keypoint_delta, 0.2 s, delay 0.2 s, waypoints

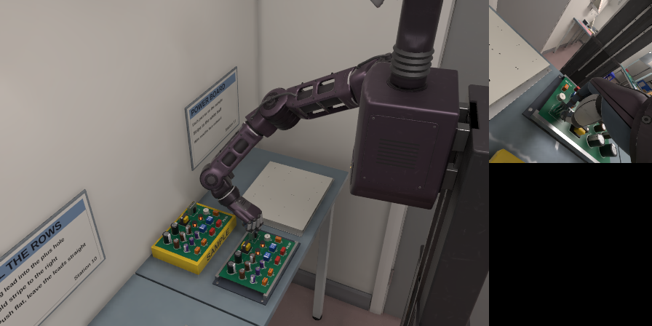R -4 938 973, 7 100 -3, 90 -8 -43, 1, tips 13 31 104, 14 51 105, 5 38 53, -8 36 47, -18 35 43. Base. Camera 1792, -2 59 81, 100 3 0

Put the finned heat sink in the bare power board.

R498502500504500498496500502t501510497i502489496m500500500r500499501l501499501 B501500500
